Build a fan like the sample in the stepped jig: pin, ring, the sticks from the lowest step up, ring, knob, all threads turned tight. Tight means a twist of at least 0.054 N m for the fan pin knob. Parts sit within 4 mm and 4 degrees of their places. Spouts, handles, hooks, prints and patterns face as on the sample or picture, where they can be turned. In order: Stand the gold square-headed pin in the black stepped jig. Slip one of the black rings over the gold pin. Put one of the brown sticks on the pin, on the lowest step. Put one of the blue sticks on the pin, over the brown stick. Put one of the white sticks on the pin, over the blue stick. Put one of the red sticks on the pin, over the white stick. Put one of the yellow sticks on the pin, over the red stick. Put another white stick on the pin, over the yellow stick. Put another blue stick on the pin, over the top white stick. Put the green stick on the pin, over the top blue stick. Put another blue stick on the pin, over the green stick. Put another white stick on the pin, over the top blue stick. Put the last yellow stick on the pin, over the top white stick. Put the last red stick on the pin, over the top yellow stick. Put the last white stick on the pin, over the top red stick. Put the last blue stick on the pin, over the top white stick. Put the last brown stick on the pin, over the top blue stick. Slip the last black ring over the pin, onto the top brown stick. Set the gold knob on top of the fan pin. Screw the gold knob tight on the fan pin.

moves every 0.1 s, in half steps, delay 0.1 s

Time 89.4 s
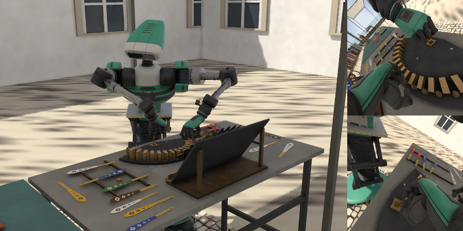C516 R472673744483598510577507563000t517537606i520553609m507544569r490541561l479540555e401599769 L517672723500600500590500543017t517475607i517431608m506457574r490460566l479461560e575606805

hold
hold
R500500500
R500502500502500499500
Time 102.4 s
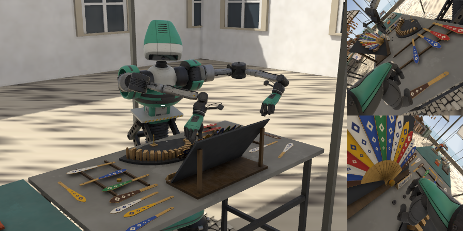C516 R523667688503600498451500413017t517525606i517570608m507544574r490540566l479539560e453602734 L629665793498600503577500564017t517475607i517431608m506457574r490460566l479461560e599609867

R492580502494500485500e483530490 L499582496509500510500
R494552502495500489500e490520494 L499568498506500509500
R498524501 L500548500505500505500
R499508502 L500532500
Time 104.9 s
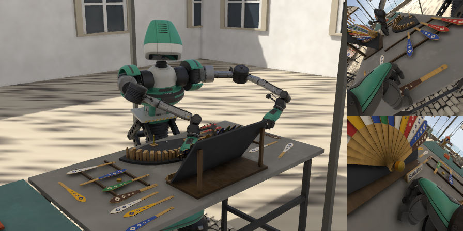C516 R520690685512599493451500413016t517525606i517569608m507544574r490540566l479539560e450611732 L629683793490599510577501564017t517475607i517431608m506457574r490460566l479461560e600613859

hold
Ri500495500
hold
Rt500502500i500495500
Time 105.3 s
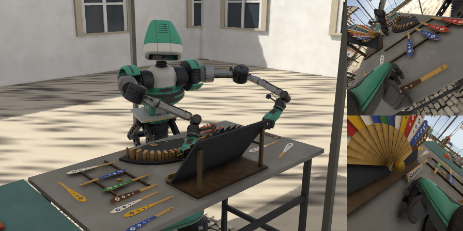C516 R520690685512599493451500413009t517529606i518562607m507544574r490540566l479539560e450611732 L629683793490599510577501564017t517475607i517431608m506457574r490460566l479461560e600613859

Rt500503500i500495500
Rt500503500
Rt500499500i500499500
R498500501t500501499i500499499m500500498r500501498l500500498
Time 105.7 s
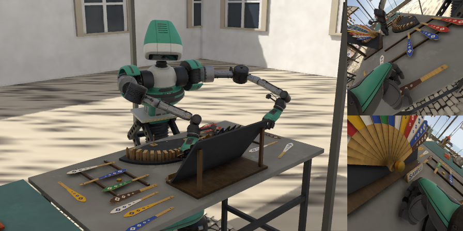C516 R520690685512599493451500413006t517530606i518560608m507544574r490540566l479539560e450611732 L629683793490599510577501564017t517475607i517431608m506457574r490460566l479461560e600613859

R498478501m500500497r500500497
R500448500t500503499i500498499m500500497l500500497e491468498
R499408502500496500500t500502500m500500497r500500497e479448498
R490386509500488500500e460438496
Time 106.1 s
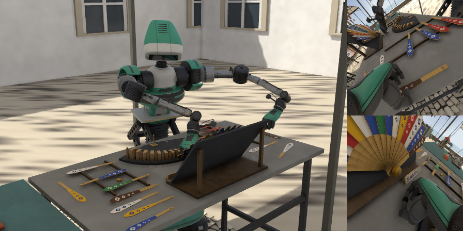C516 R519681685512599493452500412005t518532606i518560608m507544571r490540563l479539557e447606732 L629684792490599510577501564017t517475607i517431608m506457574r490460566l479461560e600613859

R472402528500462500500m500500498l500501498e415440494
R455438549500434500500i501496499r499501499e382454495
R444474561502418499500t500502499m500500499e359474501
R443492565502414499500e364494510
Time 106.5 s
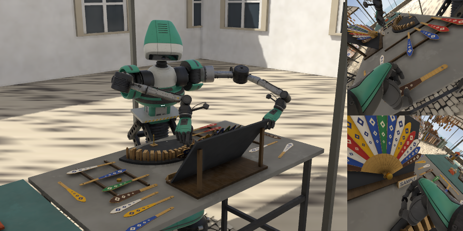C516 R512666694514599498489499401005t518532607i518559608m507544569r490541561l478540555e426596731 L629683792490599510577501564017t517475607i517431608m506457574r490460566l479461560e600613859

R443502565502412499500e365508520
R445502565502412499500e375512530
R445504565502414499500
R447500564501414498500
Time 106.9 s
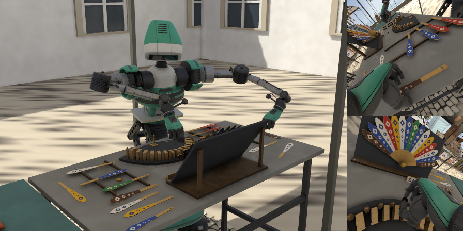C516 R501666707512599506548500412005t518532607i519559608m507544569r490541561l478541555e401598737 L629683792490599510577501564017t517475607i517431608m506457574r490460566l479461560e600613859

R445504565501412498500
R446504562501412498500
R446502562500414500500
R446502562500414500500
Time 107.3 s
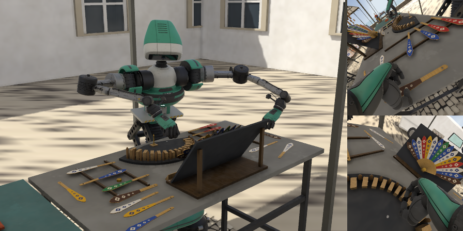C516 R490667721506599512590500456005t518532607i519559608m507544569r490541561l478541555e384604746 L628683792490599510577501564017t517475607i517431608m506457574r490460566l479461560e600613859

R446502562502412499500
R446504562504412499500
R447504564502414499500
R447504564502416501500e496500501
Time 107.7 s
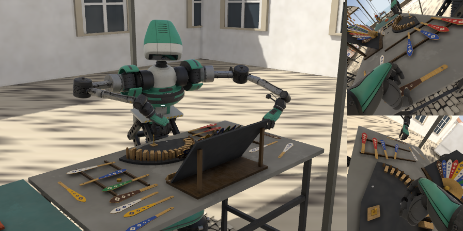C516 R479668734498599512599500516005t518532607i519559608m507544569r490541561l478541555e379608750 L629683792490599510577501564017t517475607i517431608m506457574r490460566l479461560e600613859

R451504557502422501500e503498497
R459502548502432501500e508496492
R469502538502450501500
R478502525502468501500
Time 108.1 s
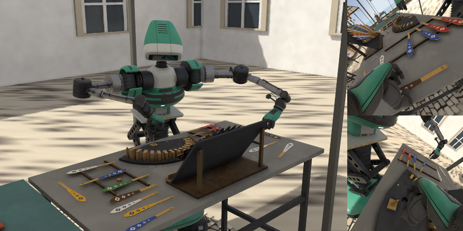C516 R470668744492599510581500559005t518532607i519559608m507544569r490541561l478541555e379608750 L629684792490599510577501564017t517475607i517431608m506457574r490460566l479461560e600613859

R489500511502484501500
hold
hold
hold
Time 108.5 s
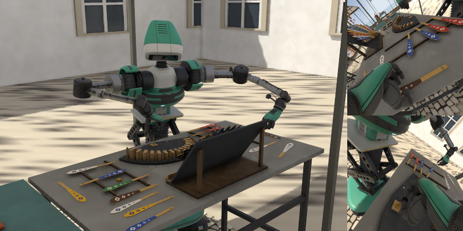C516 R469668746491599511576500565005t518532607i519559608m507544569r490541561l478541555e379608749 L629683792490599510577501564017t517475607i517431608m506457574r490460566l479461560e600613859

hold
L500518500
L500536500500498500500
L501540502
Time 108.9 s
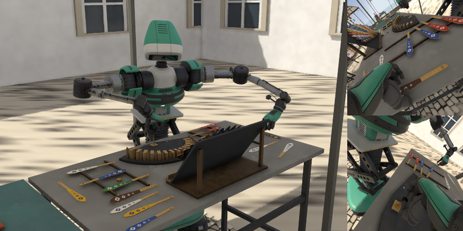C516 R469668746491599511576500564005t518532607i519559608m507544569r490541561l478541555e379608749 L629687792490599510576501565017t517475607i517431608m506457574r490460566l479461560e600614858

L500532500
L500518500
hold
hold
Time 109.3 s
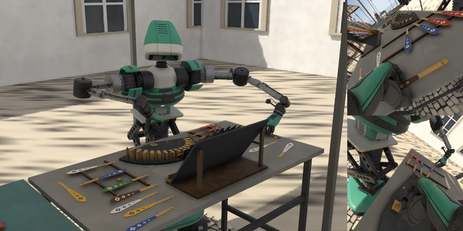C516 R469668746491599511576500564005t518532607i519559608m507544569r490541561l478541555e380608749 L629691792490599510576501565017t517475606i517431608m506457574r490460566l479461560e600616857

hold
hold
R501510498502500493500 Lt501495500i501505500
R503518495505500486500
R503518495503500489500
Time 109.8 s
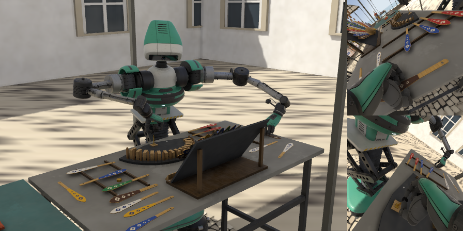C516 R469670745495599512576495565005t518532607i519559608m507544569r490541561l478541555e379609750 L629691793491599510576501565012t518473606i518434608m506457574r490460566l479461560e600616857

R503510497 Li500505500
R504506499 Li500505500
R504506501 Lt499498500i500505500
R502506499 Lt499501500i500501499m500500499
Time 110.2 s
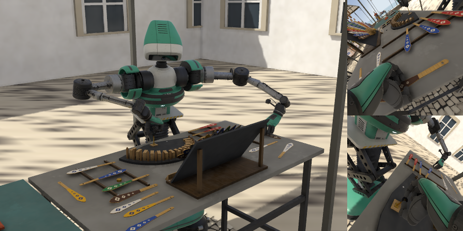C516 R470672745498599513576494565005t518532607i519559608m507544569r490541561l478541555e379609750 L629691792490599510576501565009t518471606i518437608m506457574r490460566l479461560e600616857

R500508500 Lt499500500i500501499m500500497r500500498l500500498
R500508500 Lt500498499i501503499r500500497
R500508500 Lm500500497l501500497
Lm500500497r500500497
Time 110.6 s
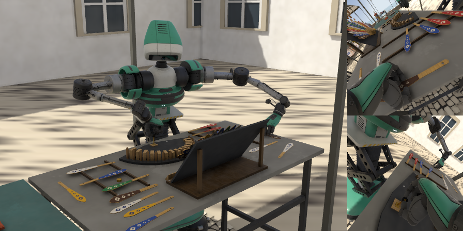C516 R470674745498599512576494565005t518532607i519559608m507544569r490541561l478541555e379610749 L629691792490599509576501565009t518471606i518437608m506457571r490460564l479461558e600616857

hold
Lr500499498l500499498
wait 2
R500510500
R501520502
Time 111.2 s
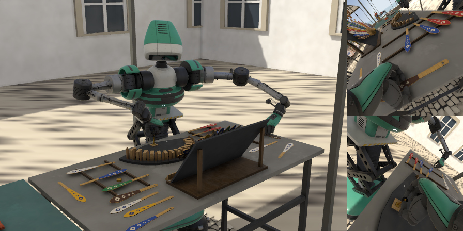C516 R470674745498599512576494565005t518532607i519559608m507544569r490541561l478541555e379610749 L629691792490599509576501565009t518470606i518437608m506457569r490459561l479460555e600616857

R501526502
R500528500
R500530500
R500528500
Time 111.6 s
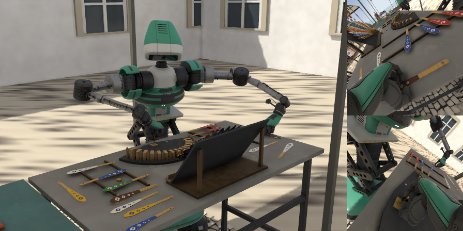C516 R470680745497599513576494565005t518532607i519559608m507544569r490541561l478541555e380611748 L629691792490599509576501565009t518470606i518437608m506457569r490459561l479460555e600616857

R500526500
R500522500
R500514500
hold
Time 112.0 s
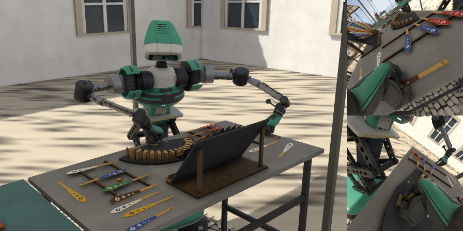C516 R470685745497599513576494565005t518532607i519559608m507544569r490541561l478541555e381612748 L629691792490599509576501565009t518470606i518437608m506457569r490459561l479460555e600616857

hold
hold
R500502500t500501500i500498499 L499480502e502484501
Rt500501500i500499500 L498452501e500480515
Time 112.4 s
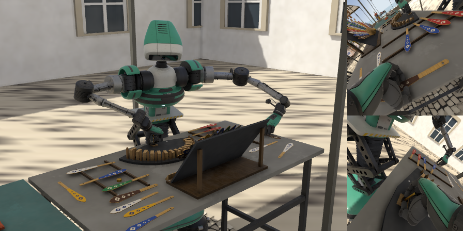C516 R470685745497599512576494565005t518532606i519560608m507544569r490541561l478541555e381612748 L629691792490599510576501565009t518470606i518437608m506457569r490459561l479460555e601615857

R500502500t500499500i500501500 L498412499e499472525
R500498500t500498500i500502500 L487392497e498472532
R500476500t500497500i500503500 L458394482500496500500e496474540
R498448499t499495500i499506500m500500501r500500501l500500501 L427420466499492498500e494484545
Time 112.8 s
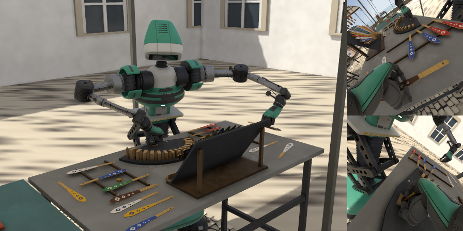C516 R470685745497599513576494565007t518531607i518561608m507544569r490541561l478541555e381611748 L627673792491599509576501565008t518470606i518437608m506457569r490459561l479460555e600609864

R492414492500506500500t499493501i499508499m500500503r500500502l500499502 L401450454497490497500
R478398481500514500500t499495500m500500504l501498503 L387476450495490497500
R449422456498534501500m499500504r500500502l501499503 L380490448496490499500
R420460428498552501500r500500502 L380492446497488497500
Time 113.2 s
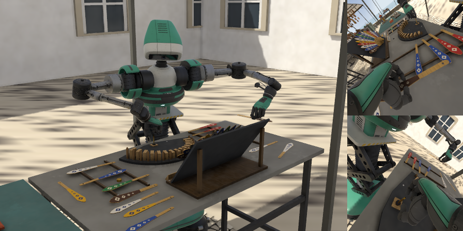C516 R467668742499599512580494559017t517524607i517569607m507544572r490541563l478539557e373610756 L606664783493599507571500570008t518470606i518437608m506457569r490459561l479460555e599609871

R402486413498562501500r500500502l500500502e438536592 L379492444497488497500
R399492409496566501500m500500501r500500502e450540584 L377494444495488497500e502488485
R399494409497566503500e464536574 L379494444495488497500
R401494409497566503500e475526561 L381492445495488497500
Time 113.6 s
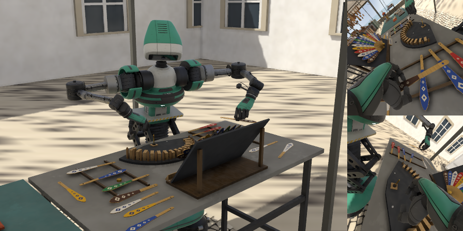C516 R447664725504599510598495519018t517524607i517569607m506543574r490541565l478539560e363618773 L581663772495600505565500576008t518470606i518437608m506457569r490459561l479460555e599607868

R401496409497566503500e481516551 L380494446497490497500
R399498409497566503500e488514539 L380494446497490497500
R399496409497566505500e491510529 L381492445497488497500
R401494409497566505500e496506516 L384492447495488497500
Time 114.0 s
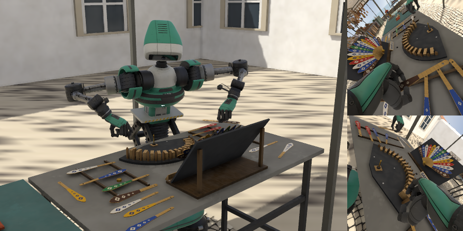C516 R426663707506600506596496473018t517524607i517569607m506543574r490541566l478539560e360621782 L557661761497600503559499580008t518470606i518437608m506457569r490459561l479460555e600601855

R401494409495566505500e499500504 L394494452495490497500
R401494409497566505500e501496496 L410496460497492497500
R400492407497566505500e502490491 L436496470498494499500
R400494407497566505500e505488480 L459498480498496501500
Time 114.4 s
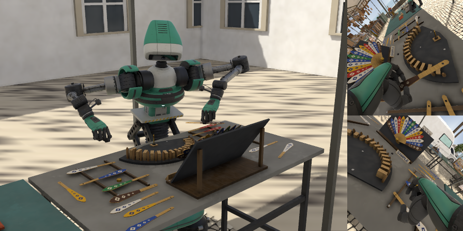C516 R405662689506600503574498432018t517524607i517569607m506543574r490541566l478539560e360620781 L536660752500600501554499584008t518470606i518437608m506457569r490459561l479460555e596593839

R403494408498566507500 L480498489498496501500
R403494408498566507500
R403494408498566507500
R405496410500564506500
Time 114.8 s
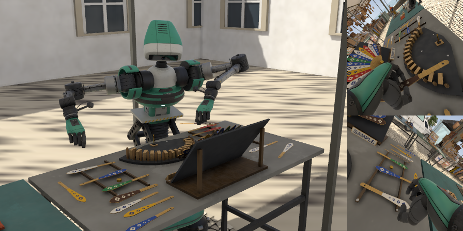C516 R384661671503600500535499406018t517524607i517569607m506543574r490541566l478539560e362616774 L533660750500600500552500585008t518470606i518437608m506457569r490459561l479460555e595592837

R415494417499558504500
R429494428499548504500
R447496448499536504500
R465498464499526504500
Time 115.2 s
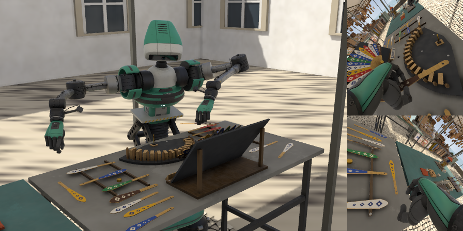C516 R367660656502600500498501400018t517524607i517569607m506543574r490541566l478539560e368613763 L533660750500600500552500585008t518470606i518437608m506457569r490459561l479460555e595592837

R482498480
R495498491499504502500
hold
hold
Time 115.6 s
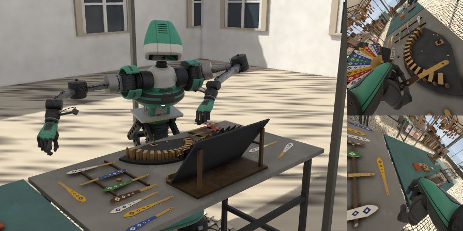C516 R364660652500600500489500401018t517524607i517569607m506543574r490541566l478539560e370612761 L533660750500600500552500585008t518470606i518437608m506457569r490459561l479460555e595592837

hold
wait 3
R501500502
hold
hold
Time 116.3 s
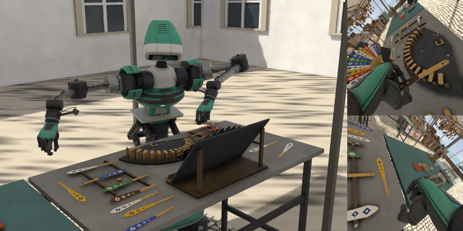C516 R364660652500600500489500401018t517524607i517569607m506543574r490541566l478539560e369612761 L533660750500600500552500585008t518470606i518437608m506457569r490459561l479460555e595592837

R500500500
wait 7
Re500500500
Re500500500
R498500501e500500500
Re500500500
Re500500500
Re500500500
Re500500500
R500498500e500500500
Re512580492
R500496500e520604488
Re518600489
Re503542497
Re522614488 Le502504499
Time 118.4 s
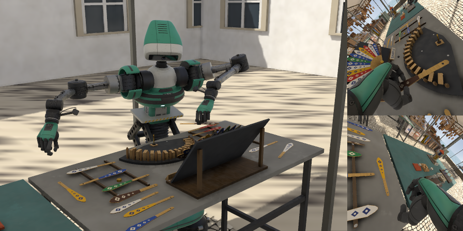C516 R364660652500600500489500401018t517524607i517569607m506543574r490541566l478539560e370613761 L533660750500600500552500585008t518470606i518437608m506457569r490459561l479460555e595593837

Re522606488
Re522588488
Re524588487
Re524590487
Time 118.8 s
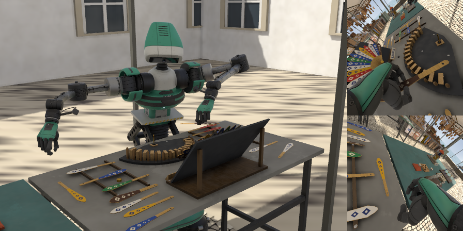C516 R364659652500600500489500401018t517524607i517569607m506543574r490541566l478539560e369615761 L533660750500600500552500585008t518470606i518437608m506457569r490459561l479460555e595592837

Re522592488
Re522592488
Re522592488
hold
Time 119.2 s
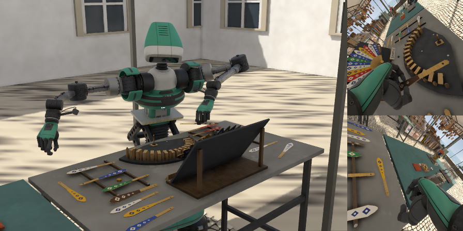C516 R364660652500600500489500401018t517524607i517569607m506543574r490541566l478539560e369615761 L533660750500600500552500585008t518470606i518437608m506457569r490459561l479460555e595593837

hold
R500498500
R501496498
R503492497499500502500
R507486494497498503500
R510482491497496503500
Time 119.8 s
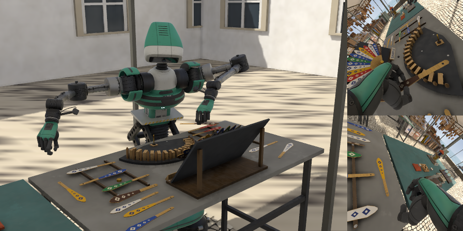C516 R364659652499600499489499401018t517524607i517569607m506543574r490541566l478539560e370615760 L533660750500600500552500585008t518470606i518437608m506457569r490459561l479460555e595593837

R515476488497496505500
R519474487497494505500
R523470485497494505500
R526468482496492507500
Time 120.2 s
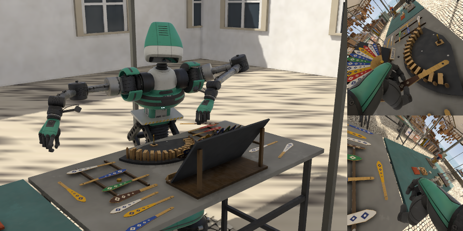C516 R367654649496600497493497400018t517524607i517569607m506543574r490541566l478539560e371613758 L533660750500600500552500585008t518470606i518437608m506457569r490459561l479460555e595593837

R530466481496492507500e513498486
R533468483495492505500
R535470482495492505500
R535470482495492505500
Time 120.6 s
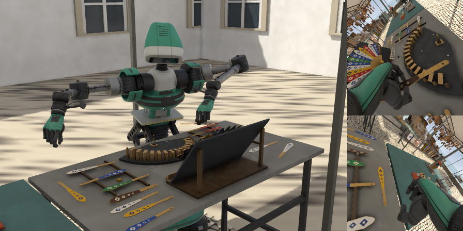C516 R373647645492599494499494400018t517524607i517569607m506543574r490541566l478539560e374613755 L533660750500600500552500585008t518470606i518437608m506457569r490459561l479460555e595593837

R534478487497492503500
R532484487499494502500
R530488490498494501500
R525494491
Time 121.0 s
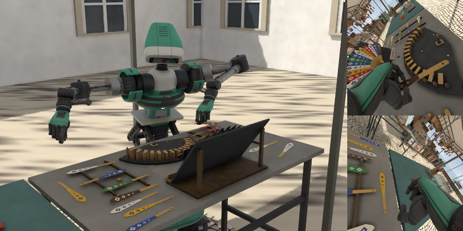C516 R380643642490599491504492400018t517524607i517569607m506543574r490541566l478539560e376611752 L533660750500600500552500585008t518470606i518437608m506457569r490459561l479460555e595593837

R517500495499498498500e519570480 Le502500499
R510506497e522582482
R495520505503502495500e519590487
R474536511504506491500e515592494
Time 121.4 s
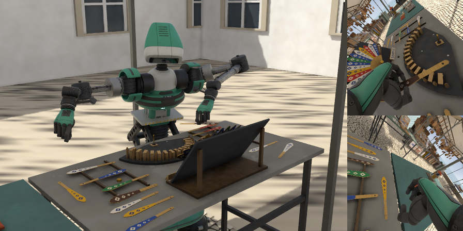C516 R386640640489599489508490401018t517524607i517569607m506543574r490541566l478539560e379615750 L533660750500600500552500585008t518470606i518437608m506457569r490459561l479460555e595592837

R453556519506510490500e508594500
R438558525508514490500e505586509
R433554529508516490500e499568513
R439542527506514492500e498548515
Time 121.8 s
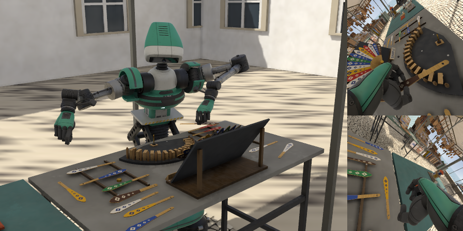C516 R382647642494600493504493400018t517524607i517569607m506543574r490541566l478539560e380628750 L533660750500600500552500585008t518470606i518437608m506457569r490459561l479460555e595593837

R454532523505510495500e499534511
R462526521505510495500e499526511
R462526521505510496500e497522513
R462522521503508497500e497520511
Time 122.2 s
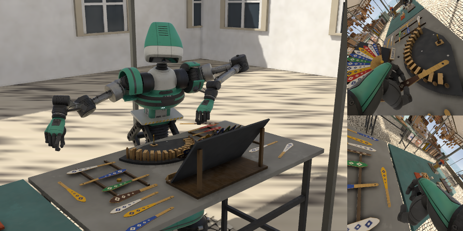C516 R372655647498600497495497400018t517524607i517569607m506543574r490541566l478539560e379634753 L533660750500600500552500585008t518470606i518437608m506457569r490459561l479460555e595593837

R466520520503508497500e497518511
R472518518504508499500e496514509
R477514515504506499500e498510507
R484508511
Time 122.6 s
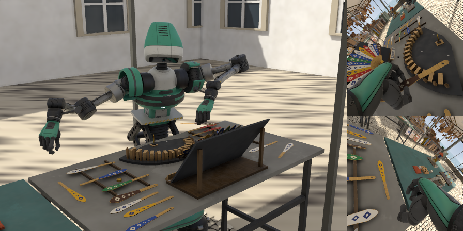C516 R366659651500600499490499401018t517524607i517569607m506543574r490541566l478539560e379638755 L533660750500600500552500585008t518470606i518437608m506457569r490459561l479460555e595593837

hold
R499500502
hold
hold
hold
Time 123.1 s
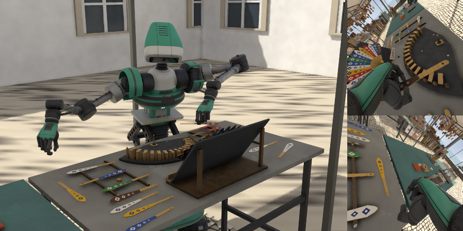C516 R364660652500600500489500401018t517524607i517569607m506543574r490541566l478539560e378638755 L533660750500600500552500585008t518470606i518437608m506457569r490459561l479460555e595593837

B500496505
B500487514
B501476527
B502466538
B503457549
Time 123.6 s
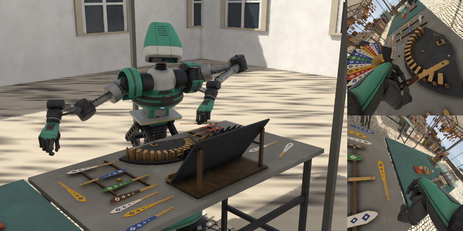C516 R369659644500600500495500400018t517524607i517569607m506543574r490541566l478539560e377638745 L532660751500600500548501588008t518470606i518437608m506457569r490459561l479460555e588593841

B504450556
B505445562
B505443564
B505444564
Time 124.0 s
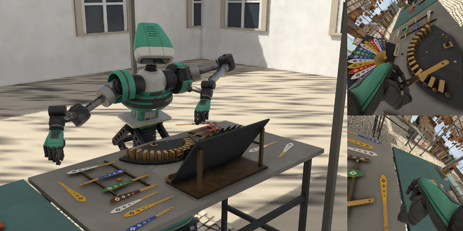C516 R385660618500600500511500401018t517524607i517569607m506543574r490541566l478539560e377638717 L529660749500600500533500594008t518470606i518437608m506457569r490459561l479460555e568593848

B504446561
B504450557
B503457549
B503466539
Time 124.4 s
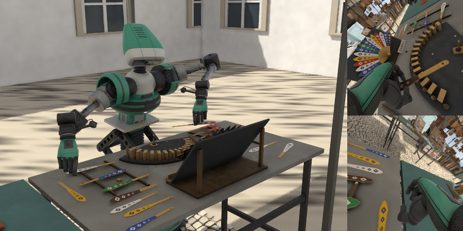C516 R406660593500600500528500404018t517524607i517569607m506543574r490541566l478539560e381638692 L525660748500600500516500599008t518470606i518437608m506457569r490459561l479460555e549593852

B501476528
B501486516
B499494507
R501494504 B497493508
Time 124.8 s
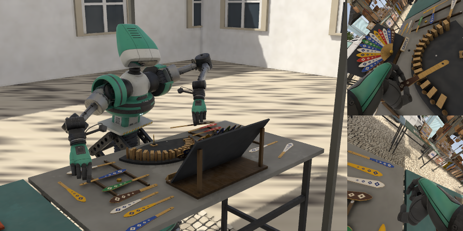C516 R416660584500600500534500406018t517524607i517569607m506543574r490541566l478539560e384638683 L524660747500600500509500600008t518470606i518437608m506457569r490459561l479460555e542593853

B493487517
B490477528
B488470536
B486463544
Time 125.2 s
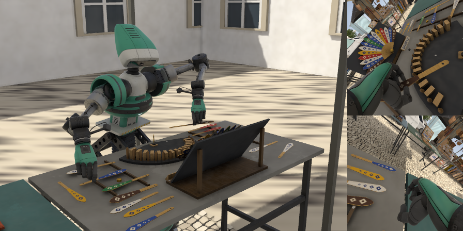C516 R423659581500600500540500408018t517524607i517569607m506543574r490541566l478539560e385638676 L522660750500600500504500600008t518470606i518437608m506457569r490459561l479460555e531593856

B484459550
B482456554
B482455556
B482454557
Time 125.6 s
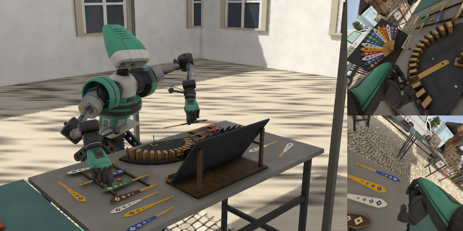C516 R440660572500600500552500415018t517524607i517569607m506543574r490541566l478539560e389638660 L513660753500600500489500599008t518470606i518437608m506457569r490459561l479460555e506593860

B482454556
B483456553
L500500500 B484461549
B486466543
